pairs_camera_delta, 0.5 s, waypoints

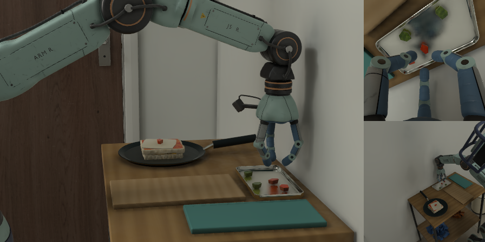R 211 84 1317, 0 97 23, 79 -14 59, 29, tips 0 -23 147, 19 11 147, -20 12 147. Base. Camera 457, 0 -97 -24

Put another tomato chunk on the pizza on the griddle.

position x=+3 y=+45 z=+11 rotation rx=+0.0 ry=+0.0 rz=-0.1 grip=+1 thumb thumb_x=+0 thumb_y=+1 thumb_z=+1 index index_x=+1 index_y=+0 index_z=+0 middle middle_x=+0 middle_y=+0 middle_z=+0
